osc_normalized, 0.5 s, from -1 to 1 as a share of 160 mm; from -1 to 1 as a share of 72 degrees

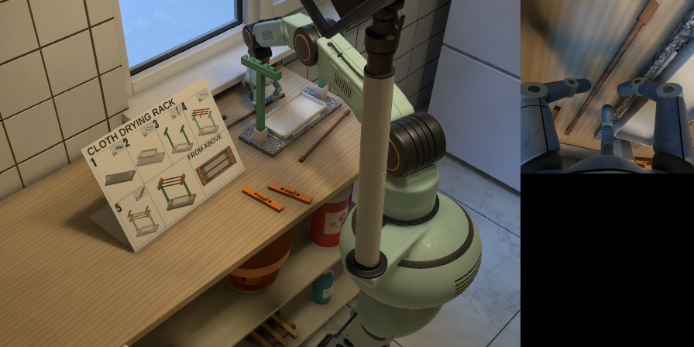R 643 -215 35, -2 -3 -100, -100 0 2, 40, tips 0 -34 136, 21 12 133, -22 13 133. Base. Camera -539 1035 1289, 51 -54 -67, -73 -69 0

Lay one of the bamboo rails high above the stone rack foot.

[0.019, 0.009, -0.022, 0.009, -0.008, -0.017, 0.57, 0.000, 0.011, 0.005, -0.009, -0.002, -0.002, 0.000, 0.000, 0.000, 0.000, 0.000, 0.000]
